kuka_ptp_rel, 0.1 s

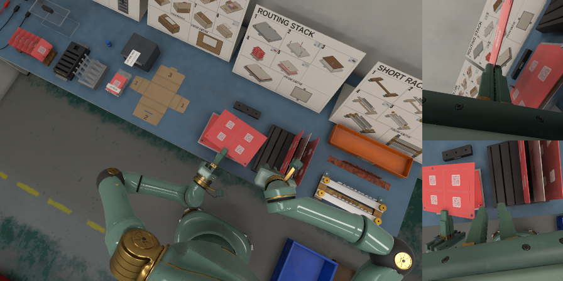R joints 103 16 -91 114 98 -101 -55, 460 18 226, 44 15 -89, 12 -99 -11, 17. L joints 33 51 -82 119 -48 -82 -125, 458 181 114, 98 -14 12, 9 -21 -97, 1. Torso joints 312. Base. Camera 290 151 1101, 18 9 -98, 49 -87 0

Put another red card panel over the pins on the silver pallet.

R: PTP_REL {A1 -0.38, A2 -2.03, A3 -2.57, A4 -0.47, A5 -1.84, A6 -1.43, A7 3.58}
L: PTP_REL {A1 0.55, A2 -0.89, A3 -0.63, A4 -0.11, A5 4.18, A6 -2.67, A7 -3.31}
L: GRIP(0.0)
SET_torso({t1 0.9})
